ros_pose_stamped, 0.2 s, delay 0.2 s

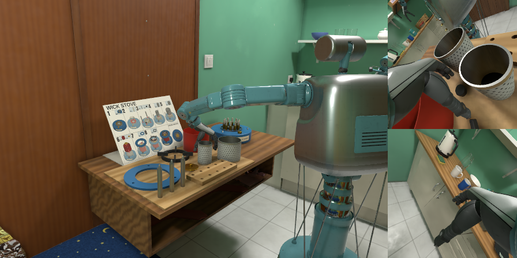R 424 -521 283, 0 0 -100, 88 -48 0, 96, tips 15 -12 123, 21 106 124, 4 106 125. L 242 588 50, 0 0 -100, -10 100 0, 90, tips 15 14 122, 21 -91 125, 4 -92 125. Base. Camera -1010 933 538, 94 -21 -29, -21 -98 2
right_pose: {position: {x: 0.4236, y: -0.5211, z: 0.2832}, orientation: {x: 0.860, y: 0.511, z: 0.001, w: 0.000}}
right_gripper: {position: 0.0960}
right_thumb: {thumb_x: 0.0150, thumb_y: -0.0120, thumb_z: 0.1231}
right_index: {index_x: 0.0212, index_y: 0.1056, index_z: 0.1243}
right_middle: {middle_x: 0.0040, middle_y: 0.1063, middle_z: 0.1253}
left_pose: {position: {x: 0.2424, y: 0.5883, z: 0.0502}, orientation: {x: 0.049, y: -0.999, z: -0.001, w: 0.001}}
left_gripper: {position: 0.0903}
left_thumb: {thumb_x: 0.0150, thumb_y: 0.0137, thumb_z: 0.1223}
left_index: {index_x: 0.0207, index_y: -0.0912, index_z: 0.1255}
left_middle: {middle_x: 0.0042, middle_y: -0.0919, middle_z: 0.1253}
base: {forward: 0.0000, left: 0.0000, turn_left: 0.000}

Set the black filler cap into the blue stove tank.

right_pose: {position: {x: 0.4235, y: -0.5210, z: 0.2830}, orientation: {x: 0.860, y: 0.511, z: 0.001, w: 0.001}}
left_pose: {position: {x: 0.2428, y: 0.5884, z: 0.0471}, orientation: {x: 0.049, y: -0.999, z: -0.001, w: 0.000}}
left_gripper: {position: 0.0616}
left_thumb: {thumb_x: 0.0151, thumb_y: -0.0040, thumb_z: 0.1245}
left_index: {index_x: 0.0207, index_y: -0.0799, index_z: 0.1256}
left_middle: {middle_x: 0.0042, middle_y: -0.0794, middle_z: 0.1254}
base: {forward: 0.0001, left: -0.0002, turn_left: 0.000}
